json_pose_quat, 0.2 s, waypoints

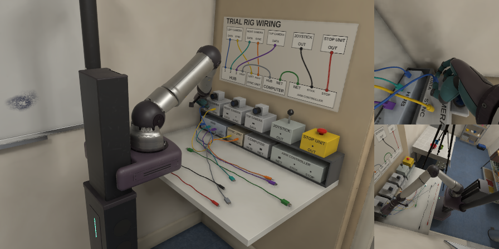R 685 375 163, 66 3 -75, 4 100 8, 5, tips 18 32 107, 20 59 109, 7 45 62, -10 43 56, -22 42 51. Base. Camera -447 -806 683, 60 71 -36, 77 -64 4
{"arm": {"position": [0.685, 0.375, 0.163], "rotation": [0.349, 0.034, 0.936, 0.031], "gripper": 0.005, "thumb": [0.018, 0.032, 0.107], "index": [0.020, 0.059, 0.109], "middle": [0.007, 0.045, 0.062], "ring": [-0.010, 0.043, 0.056], "little": [-0.022, 0.042, 0.051]}, "base": [0.000, 0.000, 0.000]}

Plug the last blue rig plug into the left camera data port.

{"arm": {"position": [0.688, 0.373, 0.163], "rotation": [0.350, 0.036, 0.936, 0.030], "gripper": 0.000, "thumb": [0.020, 0.050, 0.096], "index": [0.023, 0.036, 0.093], "middle": [0.007, 0.045, 0.063], "little": [-0.022, 0.041, 0.051]}}
